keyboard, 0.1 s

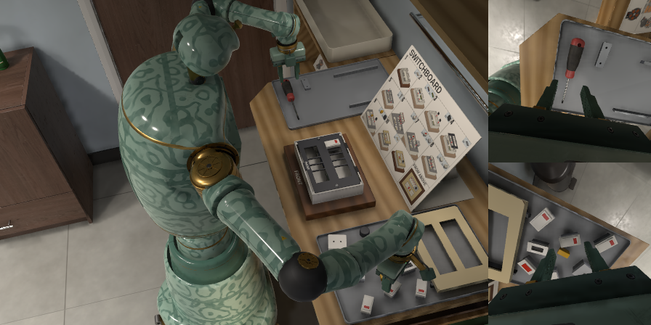R 242 1171 638, 0 100 0, -66 0 -75, 55. L 31 1132 1411, 0 100 0, 98 0 19, 44. Base. Camera 1242, -8 74 67, 99 11 0

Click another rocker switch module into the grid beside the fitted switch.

-
